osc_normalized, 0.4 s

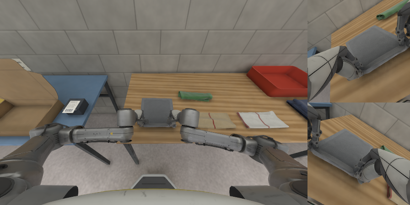R 472 -111 49, -9 14 -99, 100 4 -8, 1, tips 17 43 135, 27 58 136, 6 62 135, -11 52 129. L 473 74 47, -9 -14 -99, -100 5 9, 0, tips 17 -41 135, 26 -56 136, 6 -58 135, -11 -49 129. Base. Head 0 49. Camera 133 0 644, 66 0 -75, 0 -100 0

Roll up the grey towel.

[-0.044, -0.004, 0.053, -0.007, 0.258, 0.035, 1.00, 0.000, 0.000, 0.000, 0.000, 0.000, 0.000, 0.000, 0.000, 0.000, 0.000, -0.006, 0.001, -0.054, 0.003, 0.051, 0.001, 0.258, -0.032, 1.00, 0.000, 0.000, 0.000, 0.000, 0.000, 0.000, 0.000, 0.000, 0.000, 0.000, 0.000, 0.000, 0.000, 0.000, 0.000, 0.000, 0.000]
